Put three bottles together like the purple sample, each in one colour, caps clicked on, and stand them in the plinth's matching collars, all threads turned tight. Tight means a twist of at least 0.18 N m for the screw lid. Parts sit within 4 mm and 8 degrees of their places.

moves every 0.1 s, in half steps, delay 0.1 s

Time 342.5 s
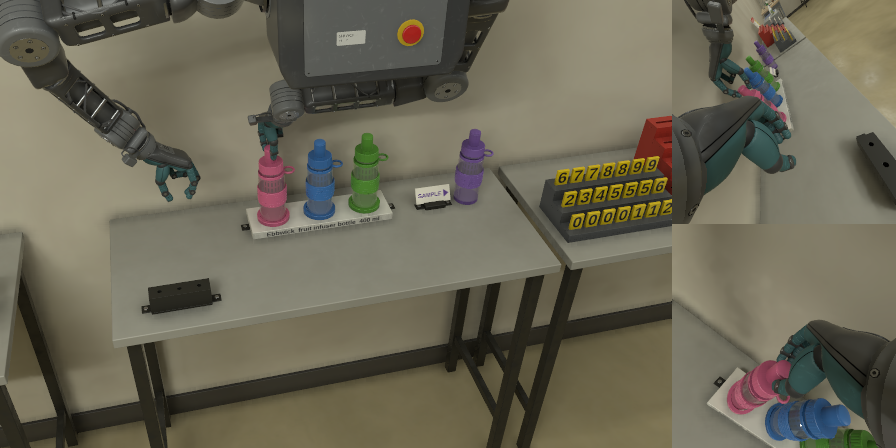C538 R462742636500600503462497593029t515524624i523568626m506567626r490542557e561682627 L413745592501600500410500457028t515475625i524432626m506432626r490459566e374623539

Ri500505500r500499506
Rr500500505
Ri500499500m501500500
R500498502r500500502
R500484502
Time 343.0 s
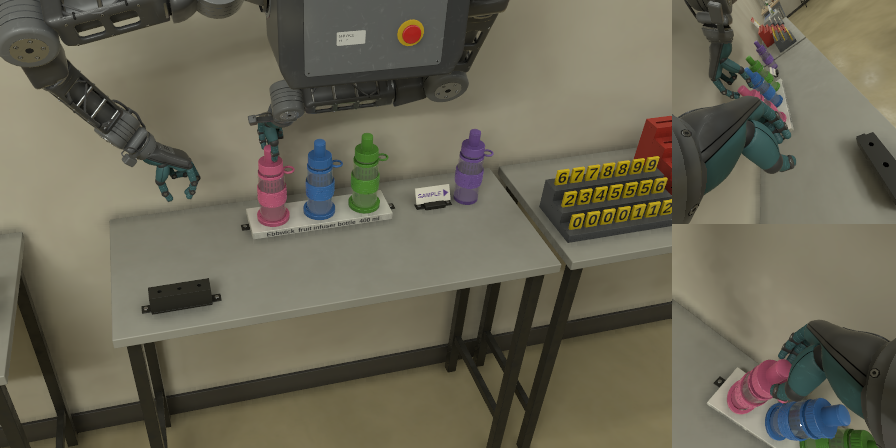C538 R462742636500600503462497593043t515518624i524576626m506576626r491541565e561682627 L413745592501600500410500457028t515475625i524432626m506432626r490459566e374623539

R502468499e505494513
R516450493500498502500
R533440489497496503500
R562452479497492505500
R586470473497490505500e596492512
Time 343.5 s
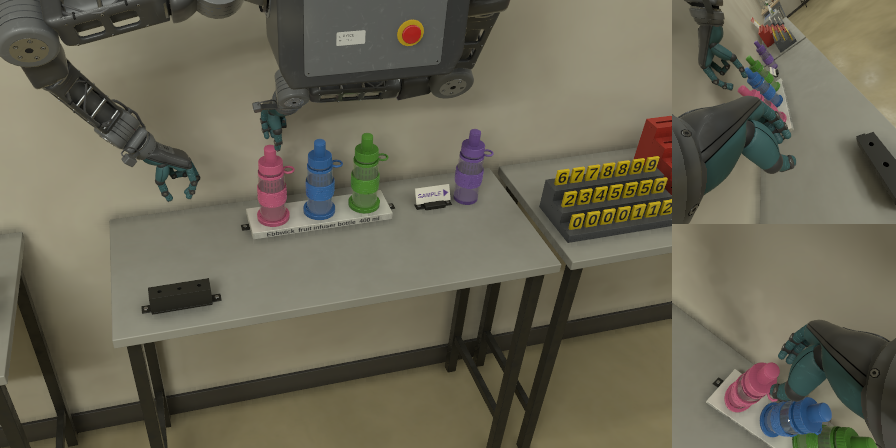C538 R465732635499600502461497592043t515518624i524575626m507576626r491540565e566682630 L413745592501600500410501457028t515475625i524432626m506432626r490459566e374623539

R599486470e601488505
R601496472500500500500e594488495
R601500472501504496500e587486489
R601500472501506494500e581484486
R597498471501508494500e578480483
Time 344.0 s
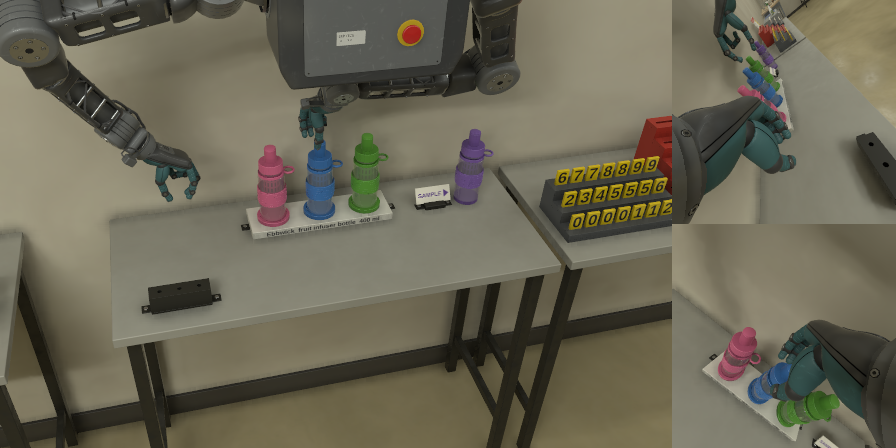C538 R491727627497600501458498591043t515518624i524575626m507576626r491540565e592679630 L413745592501600500410501457028t515475625i524432626m506432626r490459566e374623539

R589498469501506496500e572478482
R567496474501504496500e555480486
R545498484e535484492
R520498492
R506500499
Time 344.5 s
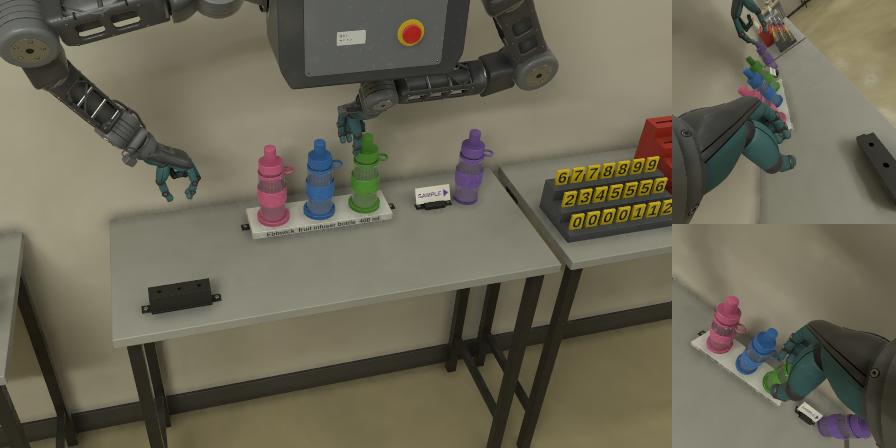C538 R512727621500600502462498593043t515518624i524575626m507576626r491540565e609673626 L413745592501600500410501457028t515475625i524432626m506432626r490459566e374623538

hold
hold
hold
hold
hold
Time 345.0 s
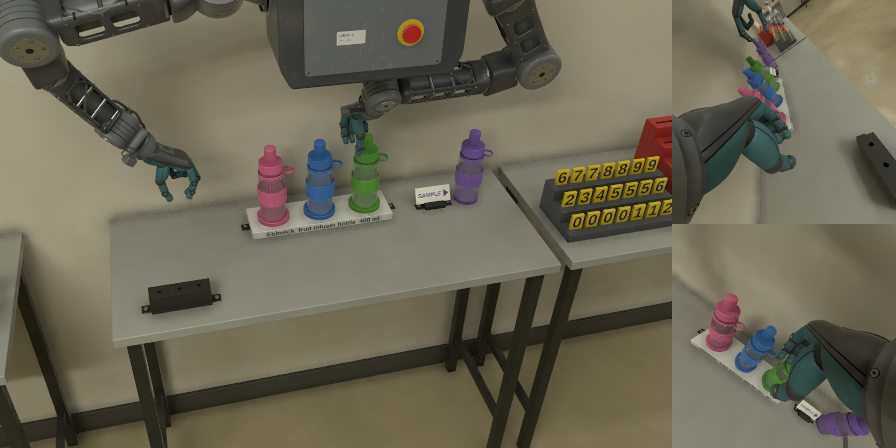C538 R513727620500600502462498593043t515518624i524575626m507576626r491540565e609673626 L413745592501600500410501457028t515475625i524432626m506432626r490459566e374623538

hold
hold
hold
hold
hold
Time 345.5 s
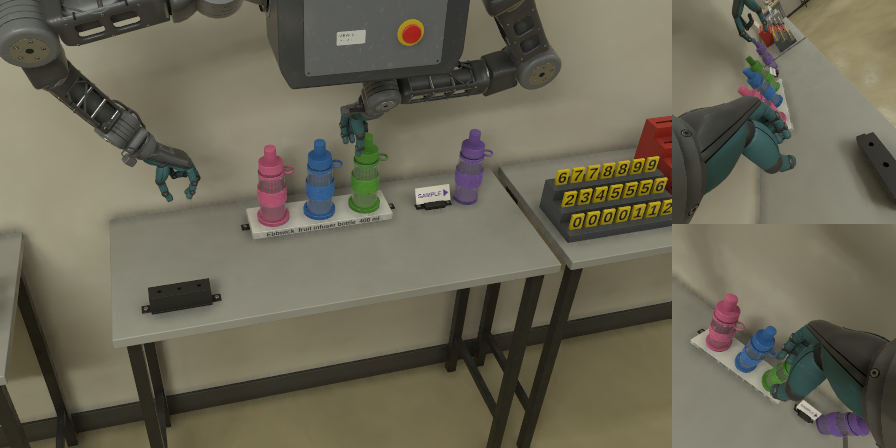C538 R513727621500600502462498593043t515518624i524575626m507576626r491540565e609673626 L413745592501600500410500457028t515475625i524432626m506432626r490459566e374623538

done
